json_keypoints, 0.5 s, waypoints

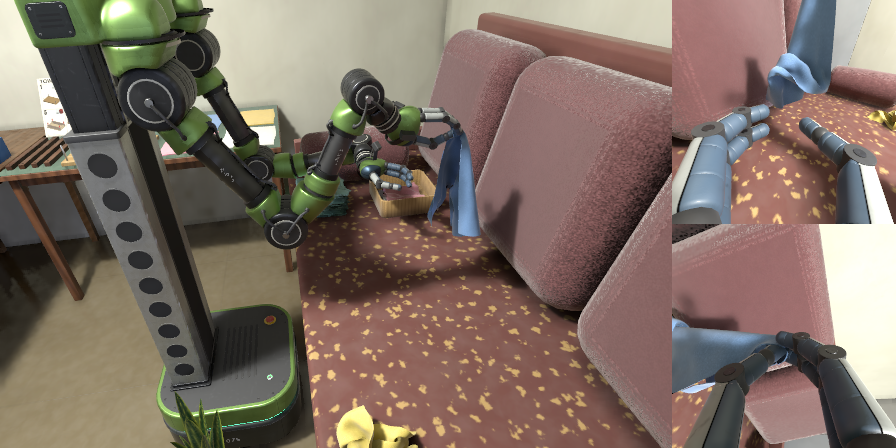R 681 -226 1128, 98 1 -17, 17 -21 96, 0, tips 0 -5 145, 12 0 145, -12 4 147. L 623 -51 914, 58 -81 -11, -81 -59 0, 32, tips 0 25 145, 12 -24 147, -12 -24 147. Base. Camera 322 -1043 1454, 9 83 -55, 99 -14 -5
{"right": {"points": [562.4, -227.3, 1148.8, 678.9, -223.6, 1118.4, 682.3, -227.7, 1137.7], "thumb": [0.0, -5.2, 145.1], "index": [11.5, -0.1, 145.3], "middle": [-11.5, 3.9, 146.8]}, "left": {"points": [552.6, 45.7, 926.4, 601.4, -66.3, 913.6, 643.8, -35.6, 913.6], "thumb": [0.0, 25.4, 145.5], "index": [11.5, -24.4, 146.7], "middle": [-11.5, -23.6, 146.7]}, "base": [0.0, 0.0, 0.000]}

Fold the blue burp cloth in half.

{"right": {"points": [562.1, -205.0, 1146.0, 678.1, -221.7, 1118.5, 680.1, -227.5, 1137.6], "thumb": [0.0, 20.5, 128.7], "index": [11.5, -17.1, 134.8], "middle": [-11.5, -18.2, 134.7]}, "left": {"points": [549.9, 40.7, 926.3, 599.7, -70.8, 913.3, 641.8, -39.7, 913.4], "thumb": [0.0, 26.0, 145.5], "index": [11.5, -24.9, 146.9], "middle": [-11.5, -23.5, 146.7]}, "base": [0.1, 0.0, 0.000]}
